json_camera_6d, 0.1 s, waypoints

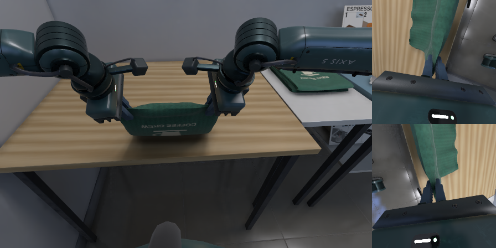R 60 -39 469, -22 38 90, -10 -92 37, 8. L -144 -27 455, 15 37 92, 7 92 -38, 8. Base. Head -5 42. Camera 463, 0 -74 -67
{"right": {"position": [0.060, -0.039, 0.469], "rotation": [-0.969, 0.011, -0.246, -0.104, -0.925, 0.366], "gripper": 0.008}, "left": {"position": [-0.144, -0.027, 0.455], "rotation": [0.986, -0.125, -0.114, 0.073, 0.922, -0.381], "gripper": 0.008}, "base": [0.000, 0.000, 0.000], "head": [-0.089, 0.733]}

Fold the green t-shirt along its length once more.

{"right": {"position": [0.059, -0.108, 0.424], "rotation": [-0.970, 0.008, -0.241, -0.107, -0.910, 0.400], "gripper": 0.005}, "left": {"position": [-0.145, -0.096, 0.410], "rotation": [0.984, -0.143, -0.104, 0.075, 0.871, -0.485], "gripper": 0.005}, "base": [0.000, 0.000, 0.000], "head": [-0.092, 0.732]}
